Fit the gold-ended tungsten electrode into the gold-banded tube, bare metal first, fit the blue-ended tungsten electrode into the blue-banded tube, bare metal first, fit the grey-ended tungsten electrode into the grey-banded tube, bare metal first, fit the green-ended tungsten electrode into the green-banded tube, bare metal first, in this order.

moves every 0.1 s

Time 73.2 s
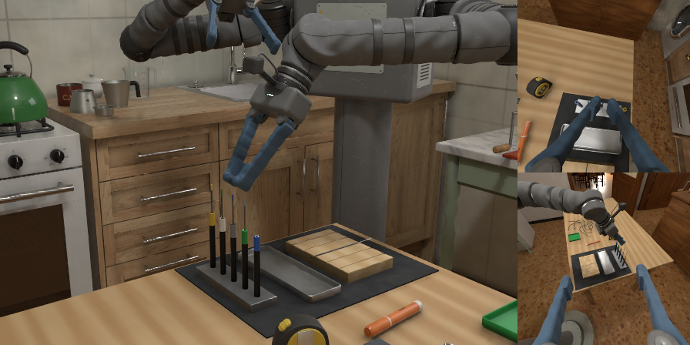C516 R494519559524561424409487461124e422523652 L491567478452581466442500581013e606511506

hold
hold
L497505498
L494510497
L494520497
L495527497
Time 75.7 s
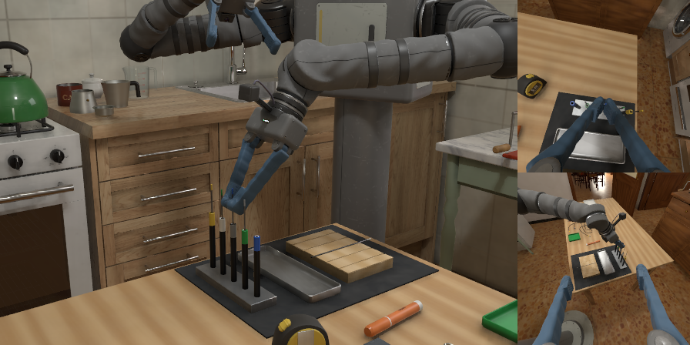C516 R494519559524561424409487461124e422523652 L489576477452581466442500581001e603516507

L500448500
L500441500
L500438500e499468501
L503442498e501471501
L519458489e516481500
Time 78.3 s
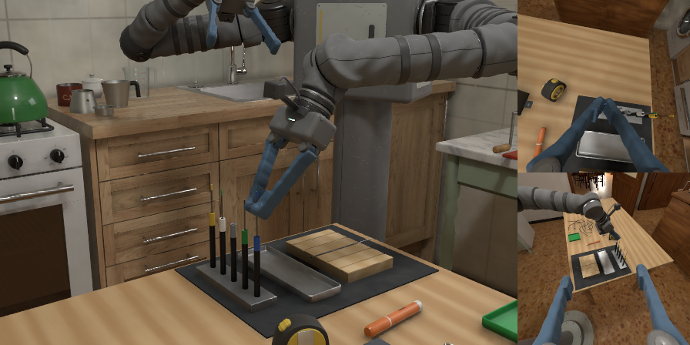C516 R494519559524561424409487461124e422523652 L498575464452581466442500581001e611515506

L500520499500500500510
L500511500500500500507
L500505500
hold
hold
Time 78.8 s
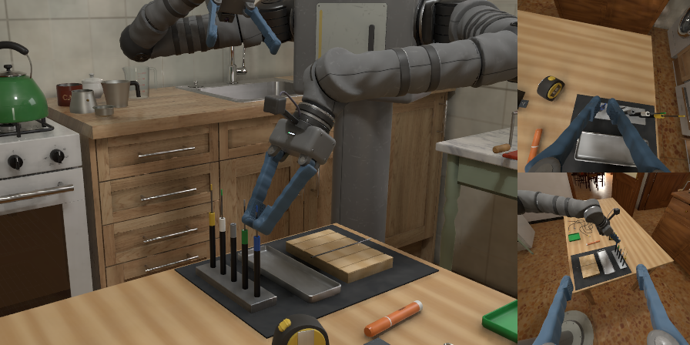C516 R494519559524561424409487461124e422523652 L498579463452581466442500581013e610518506

hold
hold
hold
L501494501
L502486502
L503474504
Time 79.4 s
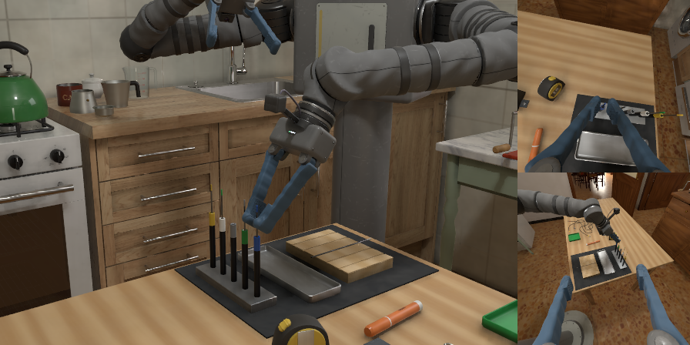C516 R494519559524561424409487461124e422523652 L499578464452581466442500581013e611517506

L503467507
L498468513
L491474520500500500500
L487485520
L487494517
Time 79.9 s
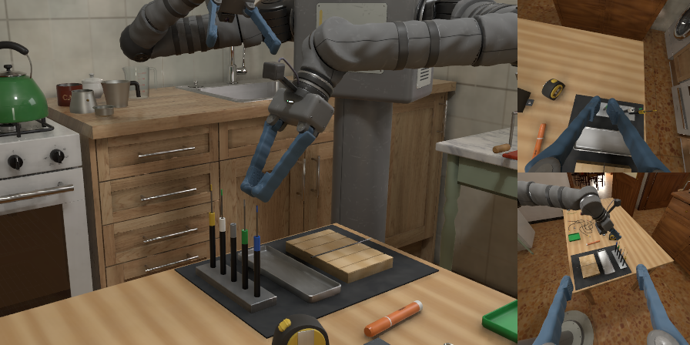C516 R494519559524561424409487461124e422523652 L497567469452581466442500581013e611511506

L492499510
L496501506
hold
hold
hold
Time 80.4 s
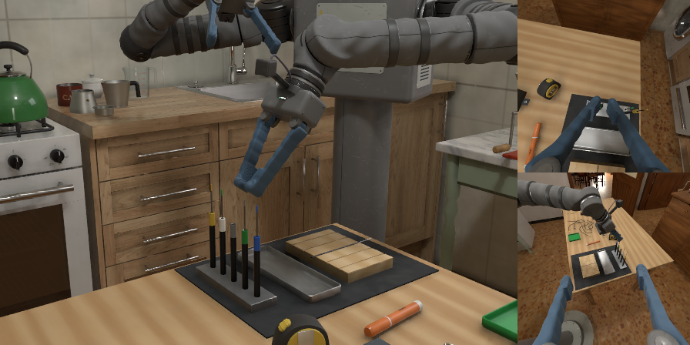C516 R494519559524561424409487461124e422523652 L495567472452581466442500581013e609511506

hold
L497505498
L495511496
L494520496e494515501
L496527497
L498529498
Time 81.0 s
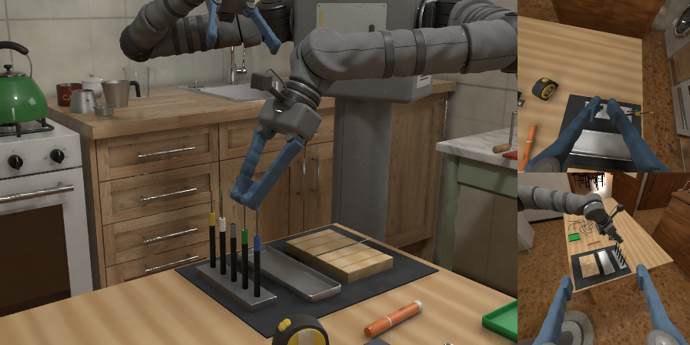C516 R494519559524561424409487461124e422523652 L494573470452581466442500581013e608514506

L499527499
L500519499
L500512500
hold
L500503500
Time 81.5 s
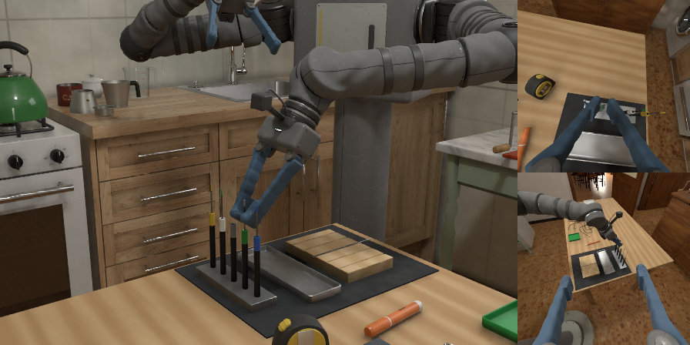C516 R494519559524561424409487461124e422523652 L494579470452581466442500581013e607518507

hold
L500501500500500500487
hold
hold
hold
hold
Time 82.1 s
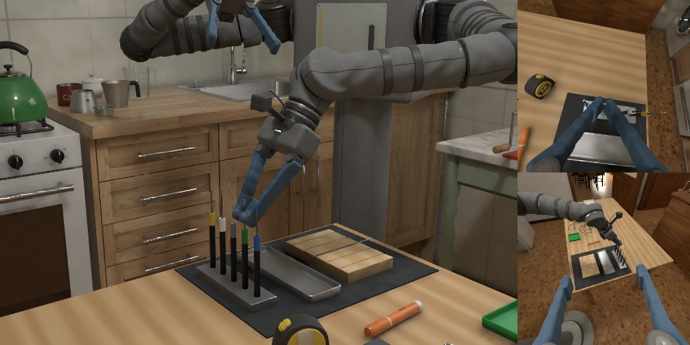C516 R494519559524561424409487461124e422523652 L494580470452581466442500581001e607518507

hold
hold
hold
L500493500
L500484500
L500470500
